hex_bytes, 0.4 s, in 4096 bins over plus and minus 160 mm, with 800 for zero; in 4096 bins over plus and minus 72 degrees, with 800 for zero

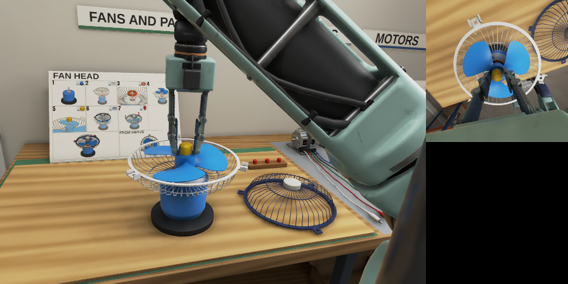R -42 247 624, -1 100 0, 99 1 17, 37. Base. Camera 447, 3 36 93, 100 -7 0

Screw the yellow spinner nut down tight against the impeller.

7FA8078048037F947BBC0800800800
